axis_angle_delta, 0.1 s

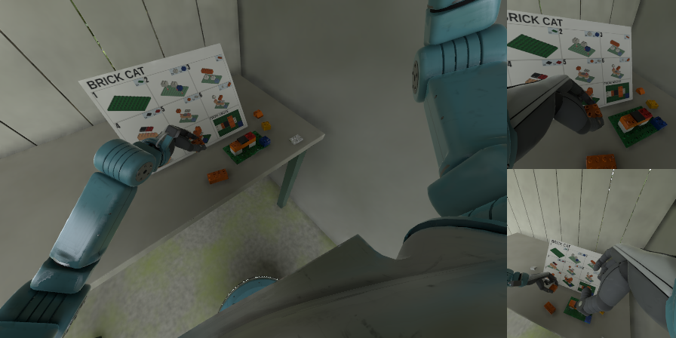R 524 -250 441, -8 53 -85, 98 19 3, 27, tips 16 18 106, 16 76 108, 6 44 74. L 576 -36 120, 12 -72 -69, -98 -18 1, 15, tips 15 -26 124, 15 -66 125, 7 -45 63. Base. Camera 184 -31 486, 53 -25 -81, -43 -90 0

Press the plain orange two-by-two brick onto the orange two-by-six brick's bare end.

right position: 0.0 0.0 0.0; gripper: 2.7; thumb: 0.0 0.0 0.0; index: 0.0 0.1 0.0; middle: 0.0 0.0 0.0
left position: -0.5 -4.7 -1.6; rotation: 0.02 0.00 1.00 1.5; gripper: 0.0; thumb: 0.2 -2.2 -0.7; index: 0.3 2.2 -0.7; middle: 0.0 0.0 0.1
base: 0.0 0.0 0.0
